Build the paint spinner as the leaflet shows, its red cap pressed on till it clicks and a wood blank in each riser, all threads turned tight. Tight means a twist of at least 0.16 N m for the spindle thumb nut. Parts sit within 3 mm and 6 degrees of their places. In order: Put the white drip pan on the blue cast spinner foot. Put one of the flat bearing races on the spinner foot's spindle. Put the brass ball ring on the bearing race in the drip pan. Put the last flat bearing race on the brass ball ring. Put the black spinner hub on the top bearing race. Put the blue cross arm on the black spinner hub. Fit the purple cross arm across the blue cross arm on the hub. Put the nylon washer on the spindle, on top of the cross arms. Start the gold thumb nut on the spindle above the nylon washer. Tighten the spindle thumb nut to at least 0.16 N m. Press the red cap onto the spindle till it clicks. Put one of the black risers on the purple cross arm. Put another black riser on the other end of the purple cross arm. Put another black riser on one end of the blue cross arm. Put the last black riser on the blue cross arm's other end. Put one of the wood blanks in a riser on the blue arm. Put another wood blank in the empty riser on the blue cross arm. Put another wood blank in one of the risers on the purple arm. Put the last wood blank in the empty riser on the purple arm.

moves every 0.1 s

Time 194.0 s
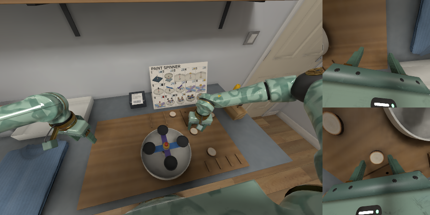C546 R550641335500600498401500516064e602542308 L417612307500600501401500515070e369545252 E488547

hold
R499508501
R499516502
R500515502
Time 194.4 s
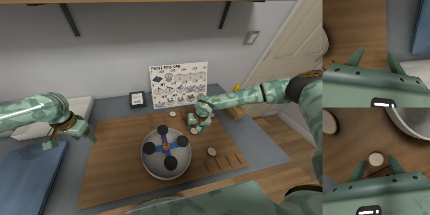C546 R550645335500600498401500516064e601545308 L417612307500600501401500515070e369545252 E488547

R500510501
R500505499
hold
hold
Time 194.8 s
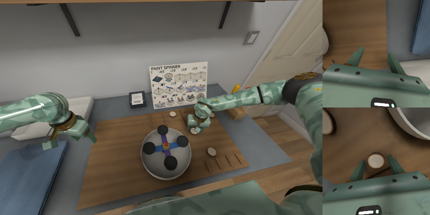C546 R550647335500600498401500516064e600546309 L417612307500600501401500515070e369545252 E488547

R500500500500500500470
hold
hold
hold
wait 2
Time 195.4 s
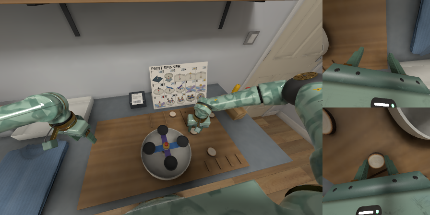C546 R550647335500600498401500516046e600546309 L417612307500600501401500515070e369545252 E488547

R500487499
R499473498
R495461494
R490454488
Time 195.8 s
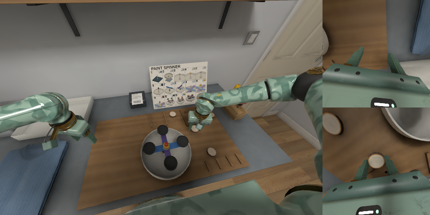C546 R549637334499600499401500516046e603540307 L417612307500600501401500515070e369545252 E488547

R484455480
R478461474
R473467469
R470472465
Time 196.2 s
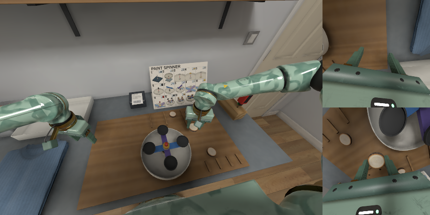C546 R540619324500600499401500516046e603532307 L417612307500600501401500515070e369545252 E488547

R468480462500500500500
R469487464500500500500
R476497472
R484503482
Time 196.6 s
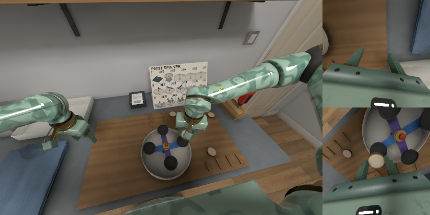C546 R527613310500600499401501516046e594529312 L417612307500600501401500515070e369545252 E488547

R492503490
hold
R500500499
hold
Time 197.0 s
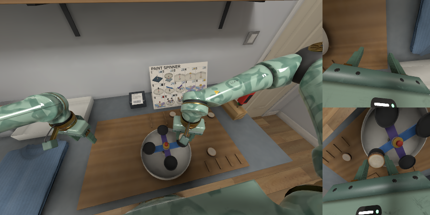C546 R525614307500600499401500516046e592530313 L417612307500600501401500515070e369545252 E488547

R500501500
R500507500
R501512501
R501511501e496502502
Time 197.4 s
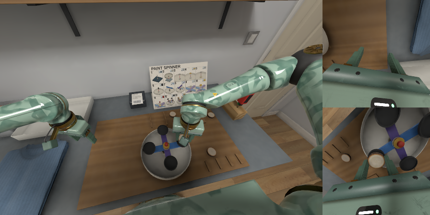C546 R525617307500600499401500516046e591532314 L417612307500600501401500515070e369545252 E488547

R500509500e497501502
R500507500e498504501
R500505500e501505500
R500503499e500503500 Le500503499
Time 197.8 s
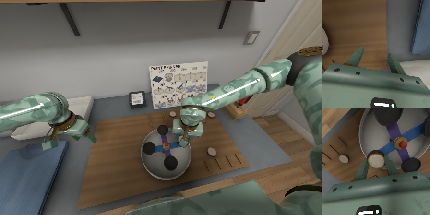C546 R525620307500600499401500516046e590533314 L417612307500600501401500515070e369545252 E488547

hold
hold
hold
R501500500500500500516
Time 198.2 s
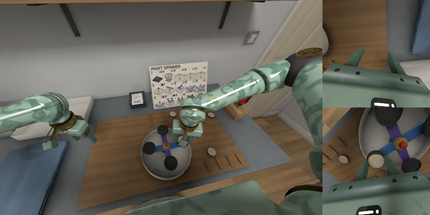C546 R525621307500600499401500516046e590534314 L417612307500600501401500515070e369546252 E488547

hold
R500500499
hold
hold
hold
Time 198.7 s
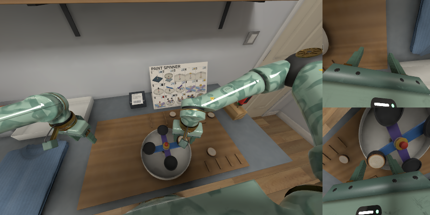C546 R525621307500600499401500516062e590534314 L417612307500600501401500515070e369546252 E488547

R501490501
R504482503500501500500
R512483511500503500500
R522488520500505500500
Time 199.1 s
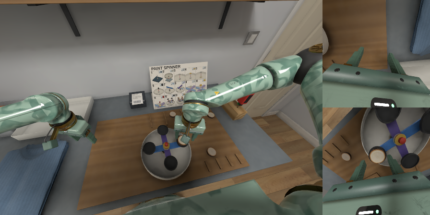C546 R527616310500600499402500518062e594530312 L417612307500600501401500515070e369546252 E488547

R530496527500507500500
R534503533500509500503
R535508534500509500500
R536510534500509499500
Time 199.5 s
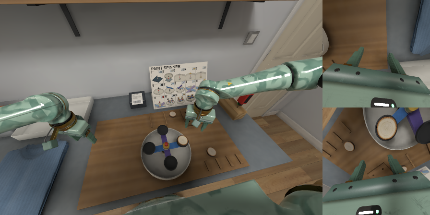C546 R542616324499600499405500530065e606531305 L417612307500600501401500515070e369546252 E488547

R535512533500508499500
R535514533500508500500
R536515533501509500500
R535516533501509499500
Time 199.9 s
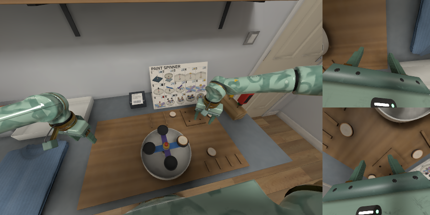C546 R558622339499600498409500542065e611534301 L417612307500600501401500515070e369546252 E488547

R534517532500508499500
R533517533500508500500
R533518533501508500500
R533519532501508499500
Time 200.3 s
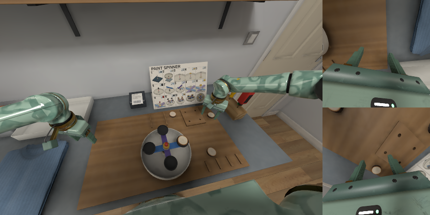C546 R573630353499600498415500553065e610539302 L417612307500600501401500515070e369546252 E488547

R532520530501508499500
R528521529501507500500
R521518521501505500500
R513513513501504500500
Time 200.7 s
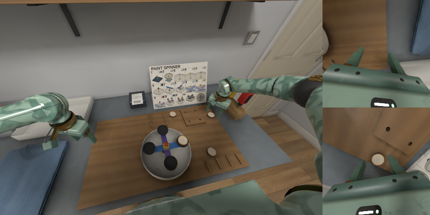C546 R586639365499600498421501562065e604546306 L417612307500600501401500515070e369546252 E488547

R506507506
R501502502
hold
hold
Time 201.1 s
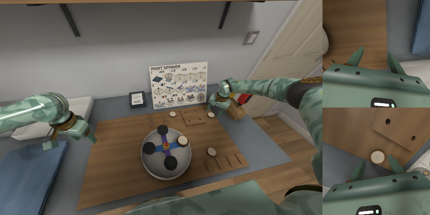C546 R587641367499600499423500563065e603548307 L417612307500600501401500515070e369546252 E488547

R498508501
R498515503
R498515502
R499510501
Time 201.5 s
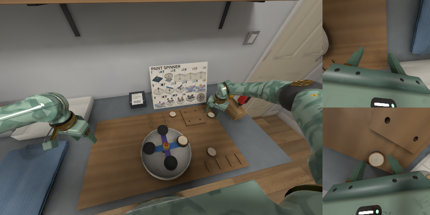C546 R587646367499600499423500563065e600552308 L417612307500600501401500515070e369546252 E488547

R500505500
hold
hold
R500499500500500499469
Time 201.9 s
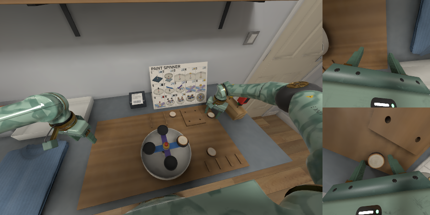C546 R586648368499600499422500563065e599553308 L417612307500600501401500515070e369546252 E488547

hold
hold
hold
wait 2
R495489497500499500500
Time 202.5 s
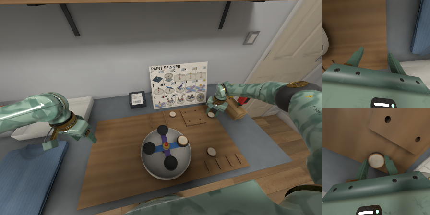C546 R586647368500600499422501563046e599553308 L417612307500600501401500515070e369546252 E488547

R488477495500498500500
R476472489500497501500
R464472484499495501500
R457473481499494500500e500477502
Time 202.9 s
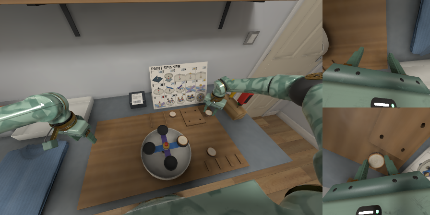C546 R576636364500600499419500559046e603544307 L417612307500600501401500515070e369546252 E488547

R455477479499493500500
R454479477500493500500
R454481476500493500500
R455483475499493500500
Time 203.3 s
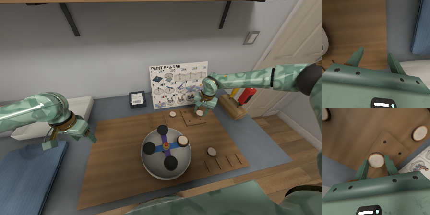C546 R556627354500600500414500550046e601536308 L417612307500600501401500515070e369546252 E488547

R455484473499494500500
R454485472500494501500
R455486472500493501500
R456487470499493500500
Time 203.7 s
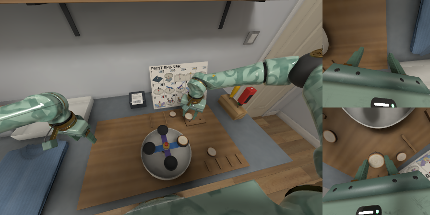C546 R536620342500600499409500542046e594532312 L417612307500600501401500515070e369546252 E488547

R457488469499493500500
R457489468500493501500
R458490467500494501500
R459490466500494500500
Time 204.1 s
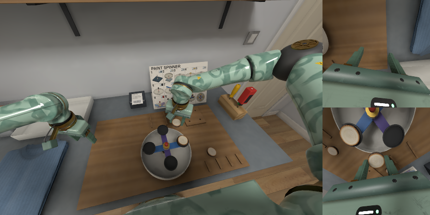C546 R517615328500600499405500532046e582530317 L417612307500600501401500515070e369546252 E488547

R459491465500493500500
R459493464499493500500
R461494464499494501500
R462496464500494501500
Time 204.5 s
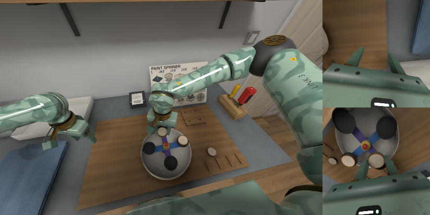C546 R499612312500600499403501523046e566529320 L417612307500600501401500515070e369546252 E488547

R464499465500494501500
R473504474500496500500
R484507483500498500500
R493505492
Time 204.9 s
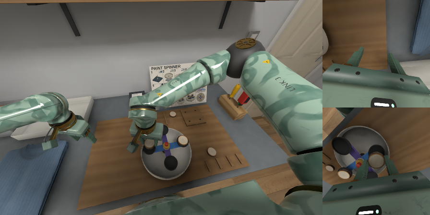C546 R486613300501600499401501516046e551531320 L417612307500600501401500515070e369546252 E488547

hold
hold
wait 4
R501500500
hold
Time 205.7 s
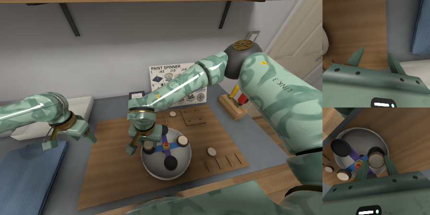C546 R486614300500600499401500516046e551531320 L417612307500600501401500515070e369546252 E488547

hold
R500506498
R500513498
R500512499
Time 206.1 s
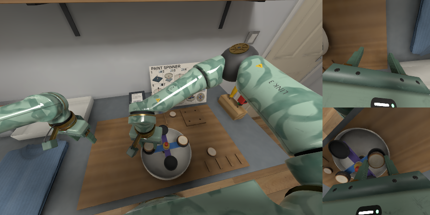C546 R486618300500600499401501516046e550533320 L417612307500600501401500515070e369546252 E488547

R499509499
R500507499
R500506500
R500503500
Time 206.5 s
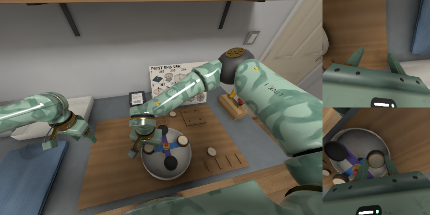C546 R486621300500600499401500516046e549535320 L417612307500600501401500515070e369546252 E488547

hold
hold
R500500500500499500516
hold
hold
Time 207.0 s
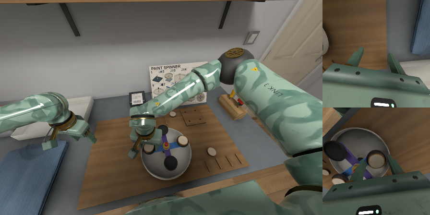C546 R486621300500600499401500515062e549535320 L417612307500600501401500515070e369546252 E488547

hold
hold
hold
R501490501
R503481506500501500500
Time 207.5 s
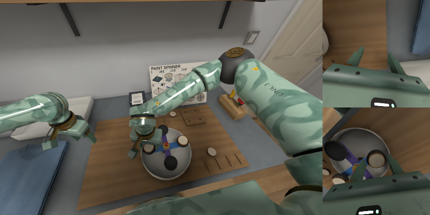C546 R486620300500600499401500515062e550534320 L417612307500600501401500515070e369546252 E488547

R507482519
R511487533500502500500
R514494543499503500500
R516501548499503500503
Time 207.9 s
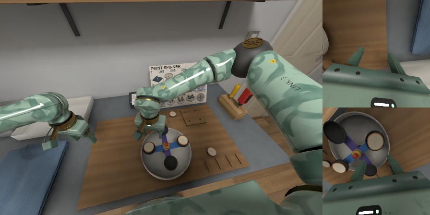C546 R490613313500600498402500519062e557530321 L417612307500600501401500515070e369546252 E488547

R518506549500503500500
R519508549501503500500
R520511547501503500500
R521514546500503500500
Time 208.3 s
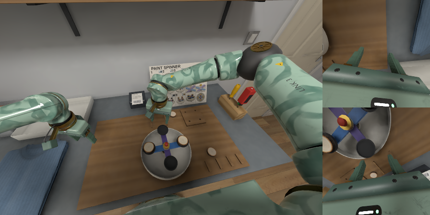C546 R499617335500600498403500523065e564533321 L417612307500600501401500515070e369546252 E488547

R522517545500503500500
R524519544501503500500
R525521542501504500500
R526524539501504500500
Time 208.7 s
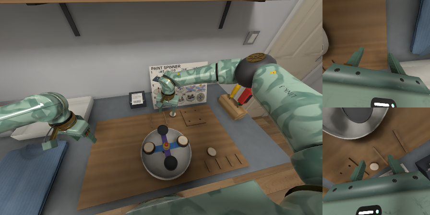C546 R509626355500600498404500528065e566540321 L417612307500600501401500515070e369546252 E488547

R525528535501503499500
R524530530501503499500
R517526520501503500500
R510520511
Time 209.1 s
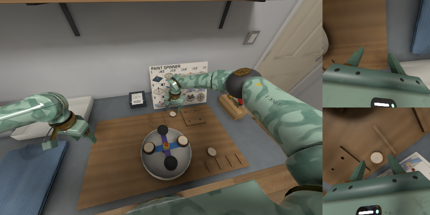C546 R519638368500600498405501533065e563550320 L417612307500600501401500515070e369546252 E488547

R504511504
hold
hold
R500500500
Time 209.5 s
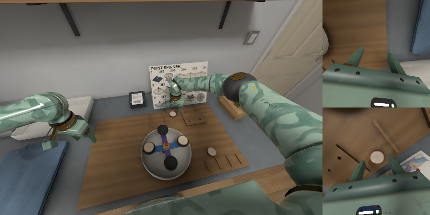C546 R520641369500600499405500533065e562552320 L417612307500600501401500515070e369546252 E488547

hold
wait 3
R499499499
hold
hold
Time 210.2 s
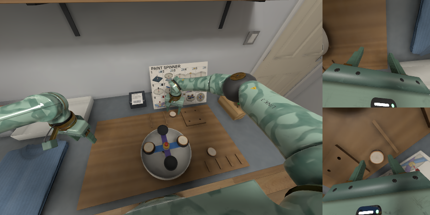C546 R520641369500600499405500533065e562552320 L417612307500600501401500515070e369546252 E488547

hold
R500508501
R500515502
R499515501
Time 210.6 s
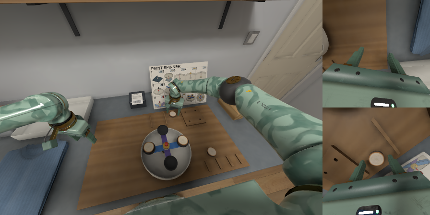C546 R520645370500600499405500533065e560555319 L417612307500600501401500515070e369546252 E488547

R500510500
R500505499
hold
hold
R500500500500500500469
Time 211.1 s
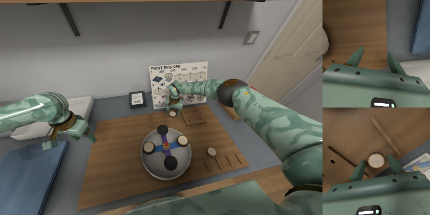C546 R520647369500600499405500533065e559557319 L417612307500600501401500515070e369546252 E488547

hold
hold
hold
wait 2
R497489497500499500500
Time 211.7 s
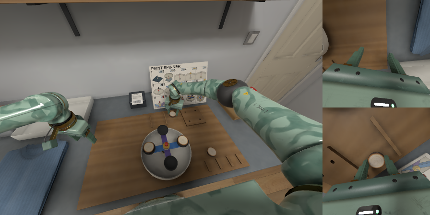C546 R520647369500600499405500533046e559557319 L417612307500600501401500515070e369546252 E488547

R493477493
R487468485500497500500
R483464477500496500500
R482463470499496500500
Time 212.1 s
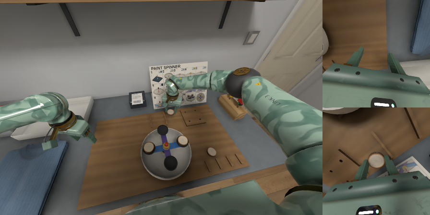C546 R514635364500600500404500529046e564547320 L417612307500600501401500515070e369546252 E488547

R483465466499495500500
R484469462499495500500
R485472458499496500500
R487475456499496500500
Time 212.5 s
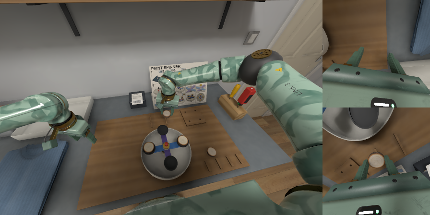C546 R507621347500600500402500522046e568535320 L417612307500600501401500515070e369546252 E488547

R489478455499496500500
R490483455499497499500
R492488457499497499500
R494497468499498500500
